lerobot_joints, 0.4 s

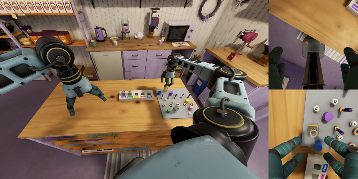R joints 63 78 -73 71 -91 80 13, 434 -564 121, 0 1 -100, -93 37 0, 42, tips 19 -29 131, 19 29 131, -19 29 131, -19 -29 131. L joints 104 18 -86 96 -76 97 -10, 409 8 313, 0 0 -100, 0 -100 0, 112, tips 19 66 131, 19 -66 131, -19 -66 131, -19 66 131. Torso joints 833. Head -33 47. Camera 112 -38 636, 57 -37 -73, -54 -84 0
{"right_j1.pos": 62.9, "right_j2.pos": 78.4, "right_j3.pos": -72.6, "right_j4.pos": 70.6, "right_j5.pos": -91.2, "right_j6.pos": 79.7, "right_j7.pos": 12.9, "right_grip.pos": 37, "right_thumb_x.pos": 18.6, "right_thumb_y.pos": -29.1, "right_thumb_z.pos": 131.0, "right_index_x.pos": 18.6, "right_index_y.pos": 29.0, "right_index_z.pos": 130.8, "right_middle_x.pos": -18.6, "right_middle_y.pos": 28.8, "right_middle_z.pos": 130.9, "right_ring_x.pos": -18.6, "right_ring_y.pos": -28.8, "right_ring_z.pos": 130.9, "left_j1.pos": 103.8, "left_j2.pos": 17.9, "left_j3.pos": -86.0, "left_j4.pos": 96.1, "left_j5.pos": -76.0, "left_j6.pos": 96.9, "left_j7.pos": -10.5, "left_grip.pos": 100, "left_thumb_x.pos": 18.6, "left_thumb_y.pos": 66.1, "left_thumb_z.pos": 131.0, "left_index_x.pos": 18.6, "left_index_y.pos": -66.1, "left_index_z.pos": 131.0, "left_middle_x.pos": -18.6, "left_middle_y.pos": -66.1, "left_middle_z.pos": 131.0, "left_ring_x.pos": -18.6, "left_ring_y.pos": 66.1, "left_ring_z.pos": 131.0, "t1.pos": 833.0, "pan.pos": -32.9, "tilt.pos": 47.1}

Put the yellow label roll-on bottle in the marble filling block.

{"right_j1.pos": 61.0, "right_j2.pos": 78.8, "right_j3.pos": -72.9, "right_j4.pos": 64.6, "right_j5.pos": -89.7, "right_j6.pos": 77.6, "right_j7.pos": 4.1, "right_grip.pos": 37, "right_thumb_x.pos": 18.6, "right_thumb_y.pos": -29.4, "right_thumb_z.pos": 131.0, "right_index_x.pos": 18.6, "right_index_y.pos": 29.2, "right_index_z.pos": 130.8, "right_middle_x.pos": -18.6, "right_middle_y.pos": 29.5, "right_middle_z.pos": 130.9, "right_ring_x.pos": -18.6, "right_ring_y.pos": -29.4, "right_ring_z.pos": 130.9, "left_j1.pos": 103.8, "left_j2.pos": 18.0, "left_j3.pos": -86.0, "left_j4.pos": 96.2, "left_j5.pos": -76.0, "left_j6.pos": 96.9, "left_j7.pos": -10.5, "left_grip.pos": 100, "left_thumb_x.pos": 18.6, "left_thumb_y.pos": 66.1, "left_thumb_z.pos": 131.0, "left_index_x.pos": 18.6, "left_index_y.pos": -66.1, "left_index_z.pos": 131.0, "left_middle_x.pos": -18.6, "left_middle_y.pos": -66.1, "left_middle_z.pos": 131.0, "left_ring_x.pos": -18.6, "left_ring_y.pos": 66.1, "left_ring_z.pos": 131.0, "t1.pos": 833.0, "pan.pos": -32.9, "tilt.pos": 47.1}
